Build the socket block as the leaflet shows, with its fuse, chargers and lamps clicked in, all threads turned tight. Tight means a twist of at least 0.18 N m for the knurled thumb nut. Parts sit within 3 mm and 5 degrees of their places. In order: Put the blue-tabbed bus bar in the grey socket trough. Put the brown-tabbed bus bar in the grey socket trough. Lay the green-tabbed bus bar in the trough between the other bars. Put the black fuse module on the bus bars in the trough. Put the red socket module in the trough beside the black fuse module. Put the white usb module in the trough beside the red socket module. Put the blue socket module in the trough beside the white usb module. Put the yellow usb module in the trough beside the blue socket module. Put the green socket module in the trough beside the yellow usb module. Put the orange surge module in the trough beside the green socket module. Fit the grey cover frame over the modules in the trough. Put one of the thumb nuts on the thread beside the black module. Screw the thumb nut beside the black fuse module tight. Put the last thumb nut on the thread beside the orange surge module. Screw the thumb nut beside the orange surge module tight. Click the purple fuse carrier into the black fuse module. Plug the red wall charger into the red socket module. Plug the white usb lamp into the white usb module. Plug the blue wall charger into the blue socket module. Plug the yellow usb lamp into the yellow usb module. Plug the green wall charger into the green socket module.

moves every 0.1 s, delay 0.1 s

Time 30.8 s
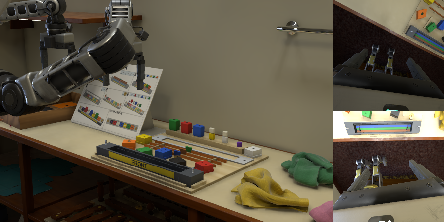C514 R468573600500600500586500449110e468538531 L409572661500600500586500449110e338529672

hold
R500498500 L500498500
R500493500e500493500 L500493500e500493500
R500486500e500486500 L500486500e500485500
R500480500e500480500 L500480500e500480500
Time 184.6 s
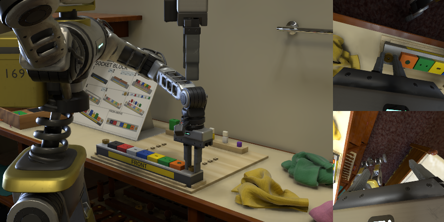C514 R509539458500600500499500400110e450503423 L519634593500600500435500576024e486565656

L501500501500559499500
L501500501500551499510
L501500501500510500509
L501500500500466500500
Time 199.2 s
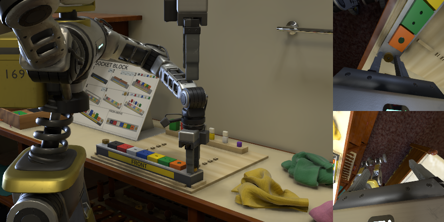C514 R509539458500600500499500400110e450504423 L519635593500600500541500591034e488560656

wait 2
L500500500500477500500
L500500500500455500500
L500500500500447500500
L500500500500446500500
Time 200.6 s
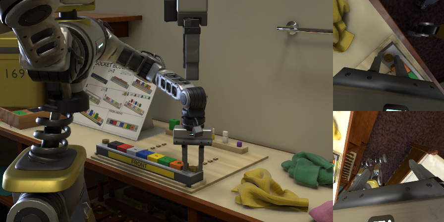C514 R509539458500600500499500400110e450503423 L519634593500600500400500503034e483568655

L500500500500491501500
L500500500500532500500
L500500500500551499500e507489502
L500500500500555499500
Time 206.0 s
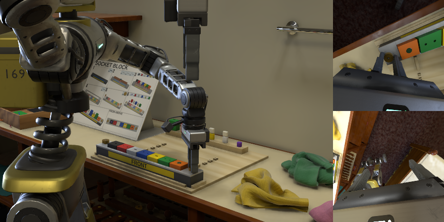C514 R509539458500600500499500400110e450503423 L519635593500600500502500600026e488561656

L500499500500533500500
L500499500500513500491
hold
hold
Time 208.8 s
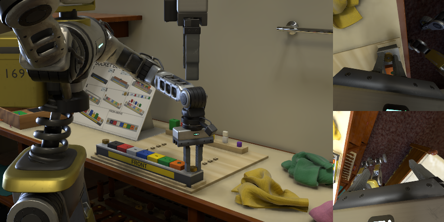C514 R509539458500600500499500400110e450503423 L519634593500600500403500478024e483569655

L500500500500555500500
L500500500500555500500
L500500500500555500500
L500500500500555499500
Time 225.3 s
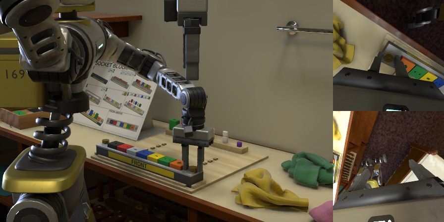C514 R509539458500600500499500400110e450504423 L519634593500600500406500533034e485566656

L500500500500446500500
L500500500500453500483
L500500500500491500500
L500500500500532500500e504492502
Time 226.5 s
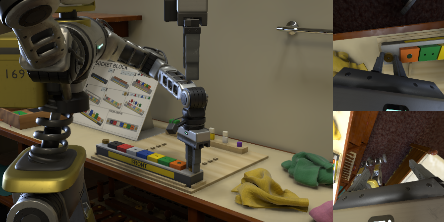C514 R509539458500600500499500400110e450504423 L519634593500600500463500593025e486564656

L500500500500555499500e505490501
L500500500500552500500
L500500500500533500500
L500500500500513500500
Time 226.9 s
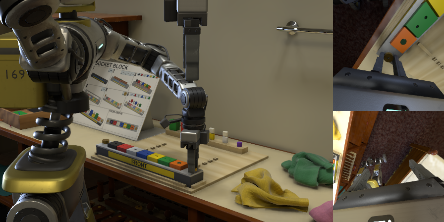C514 R509539458500600500499500400110e450504423 L519635593500600500539500592024e489560656

hold
hold
L500500500500499500510
hold
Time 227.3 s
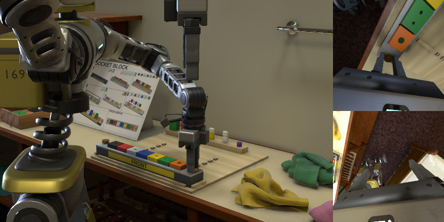C514 R509539458500600500499500400110e450504423 L519635593500600500542500591025e489560656

hold
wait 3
L500500500500500500483
hold
hold
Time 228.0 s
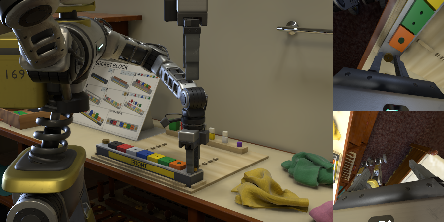C514 R509539458500600500499500400110e450504423 L519635593500600500541500591029e489560656

hold
L500500500500501500500
L500500500500504500500
L500500500500507500500
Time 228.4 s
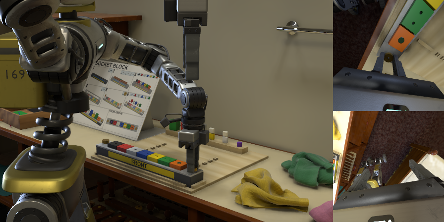C514 R509539458500600500499500400110e450504423 L519635593500600500542500591024e489560656

L500500500500507500500
L500500500500506500500
hold
hold
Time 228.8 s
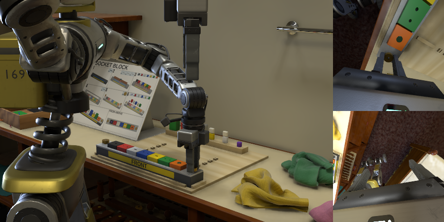C514 R509539458500600500499500400110e450504423 L519635593500600500550500587023e489560656

L500500500500501500510
hold
hold
hold
hold
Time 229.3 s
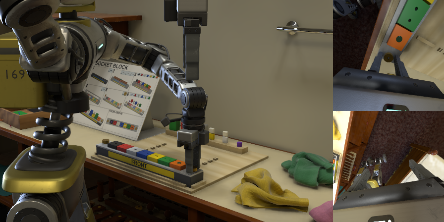C514 R509539458500600500499500400110e450504423 L519635593500600500551500586033e489559656

hold
L500497500
L500493500
L500491500
L500491501
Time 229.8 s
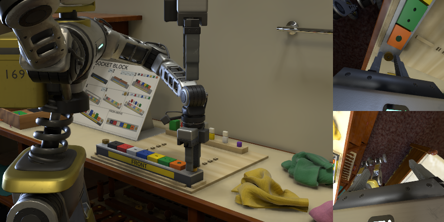C514 R509539458500600500499500400110e450504423 L519632593500600500551500586033e489559656

L502492503500496500500
L504493507500490501497
L508495514500481501500
L512496520500473501500
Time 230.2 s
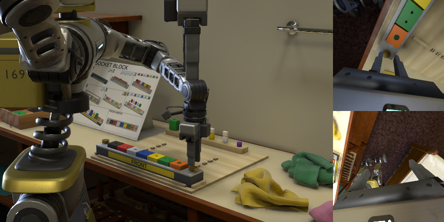C514 R509539458500600500499500400110e450504423 L521629597500600500537500593030e487557658

L513497522500468501500
L513498523500466501500
L513499523501466501500
L514500523500467501500
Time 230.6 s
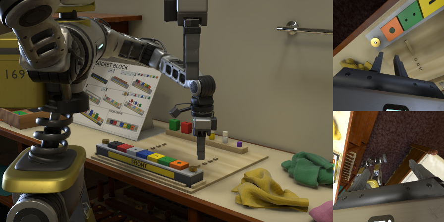C514 R509539458500600500499500400110e450504423 L527628606498600499487500599030e484556661

L514501524500467501500
L514501524500466501500
L513501523500467501500e496496503
L514501523499467500500e497495503
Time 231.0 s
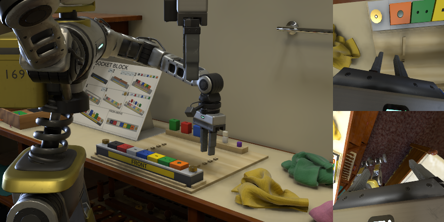C514 R509538458500600500499500400110e450504423 L532628615497600498446500584030e482555662

L514502523499467500500
L514502523499466501500
L514502523500466501500
L514502523500467500500
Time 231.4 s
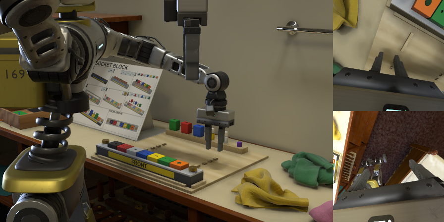C514 R509539458500600500499500400110e450504423 L538629625498600495411500546030e480554663

L514502523499467500500
L514503523499467500500
L514503522499467500500
L514503523499467500500
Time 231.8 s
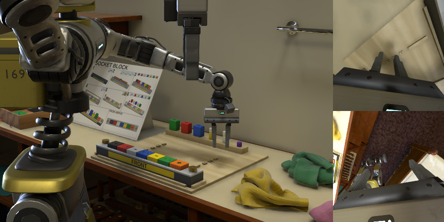C514 R509539458500600500499500400110e450504423 L546630637500600493400500491030e480555663

L515502523499466500500
L514503523500466500500
L514503523500467499500e506500497
L514503524500467499500e506499497
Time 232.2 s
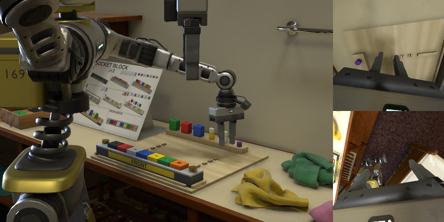C514 R509539458500600500499500400110e450504423 L551631645503600493414500449030e481556662

L515502524499467499500
L515502523499467499500
L514502524500466499500
L514502524500466499500
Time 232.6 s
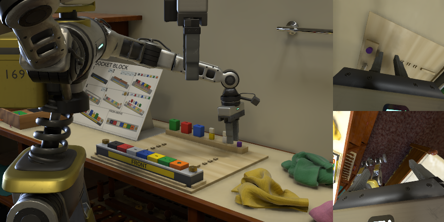C514 R509539458500600500499500400110e450504423 L558633657508600496456500410030e485557660

L514501524500468499500
L513501522500470499500
L510502516500477499500
L506501510501486500500
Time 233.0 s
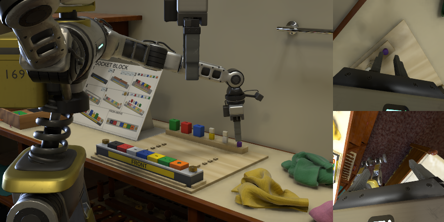C514 R509539458500600500499500400110e450504423 L563633666510599499495499400030e489559656

L503500505501494500500
hold
hold
hold
L500509499
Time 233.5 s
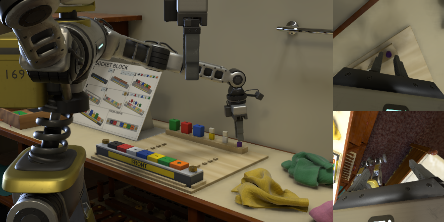C514 R509539458500600500499500400110e450504423 L565633667510599501503500400030e491559654

L500516498
L500515499
L500509500
hold
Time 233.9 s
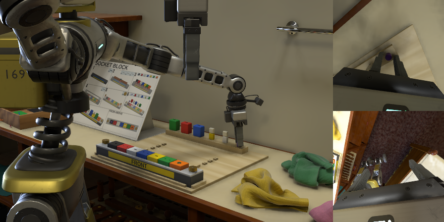C514 R509539458500600500499500400110e450504423 L565639667510599500503500400030e492561652

L500501500
L500500500500500500470
hold
hold
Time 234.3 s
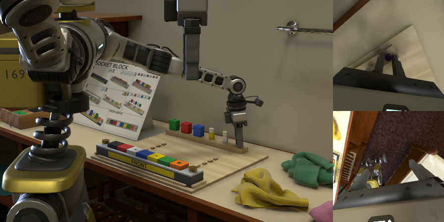C514 R509539458500600500499500400110e450504423 L565639667510599500503500400016e492562652

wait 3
L500496500
L500492500
L499489501
L498487500
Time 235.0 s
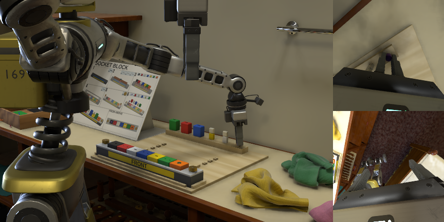C514 R509539458500600500499500400110e450504423 L565638667510599501503500400016e492561653

L493486499499501500500e490490512
L485486498499503500500e481488518
L471488495499506500500e468487526
L458490493498509500500
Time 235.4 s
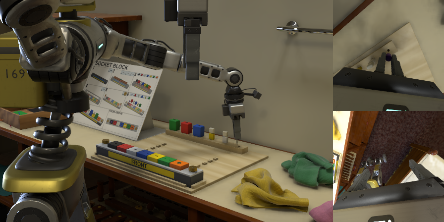C514 R509539458500600500499500400110e450503423 L562632667511599500501500400016e487557658

L450491492497511500500
L448491492497511501500
L448492491497511501500
L449493491497511501500
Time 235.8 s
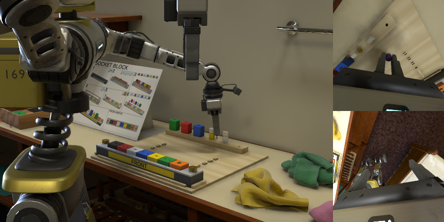C514 R509538458500600500499500400110e450504423 L541627664510599496486497401016e467550670

L449494492498511501500
L448495492498511501500
L448496491498511501500
L448496491497511501500
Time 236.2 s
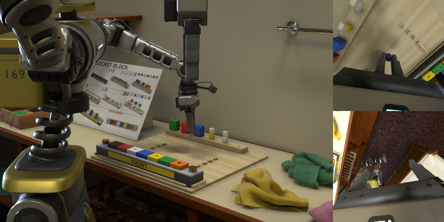C514 R509539458500600500499500400110e450504423 L519625660508599491470494405016e450539675

L448497492497511501500
L448497492498511501500
L449498492498511501500e471475492
L449499492498511501500e471477490
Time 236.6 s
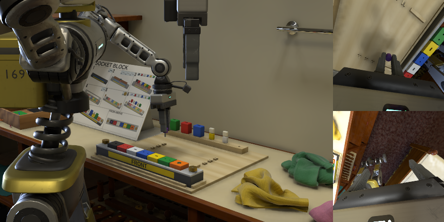C514 R509539458500600500499500400110e450504423 L496623657505599487455491411016e435526674

L449499492498511501500e473477489
L448499492498511502500
L450500493498511502500
L453502493499510502500
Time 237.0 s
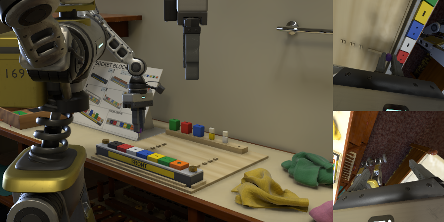C514 R509538458500600500499500400110e450503423 L473622654502599483441488420016e424516669

L465503495499507501500
L478503497499505501500
L490502499
hold
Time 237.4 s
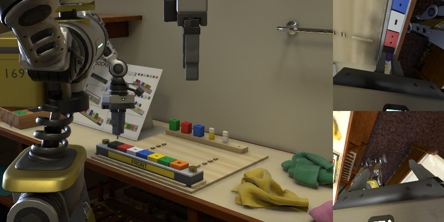C514 R509539458500600500499500400110e450503423 L458624652498598482432485428016e419510665

hold
hold
L500504500
L500507501
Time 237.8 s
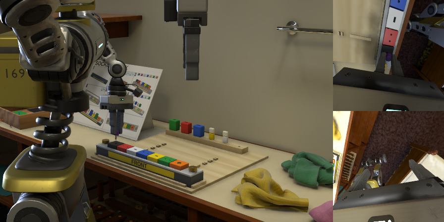C514 R509539458500600500499500400110e450503423 L457624652497598482432485428016e419509665

L500508501
L500507501
L500505500
L500503500
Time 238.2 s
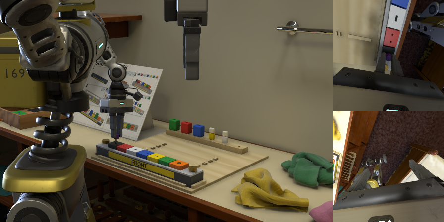C514 R509539458500600500499500400110e450503423 L457627652497598482432485428016e421511667

L501502501501500499500
L501501501503500497500
L499501500507499494500e493497496
L498501499510499492500
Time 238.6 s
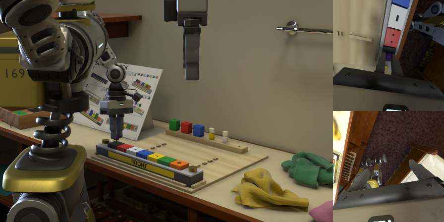C514 R509539458500600500499500400110e450503423 L457628652500599485432489428016e421512667

L499500498507500494500
hold
hold
hold
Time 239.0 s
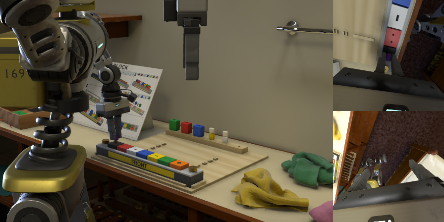C514 R509539458500600500499500400110e450503423 L457628651507599493432500427016e417511665

L501505500
L501509500
L500511500
L501511500
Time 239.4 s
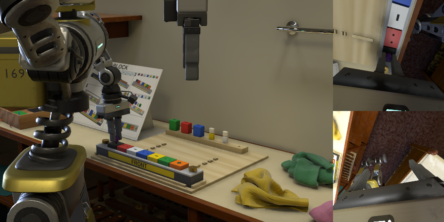C514 R509539458500600500499500400110e450503423 L457630651507600493432500427016e418512666

L501512500
L501513500
L501510500
L501508500
L500504500499500500500
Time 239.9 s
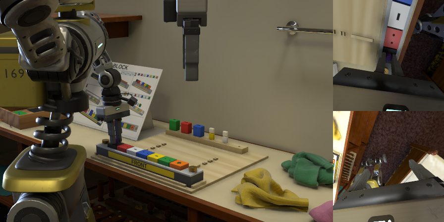C514 R509539458500600500499500400110e450503423 L457631651508600494432501427016e419514667

L500499500
L500498500
hold
hold
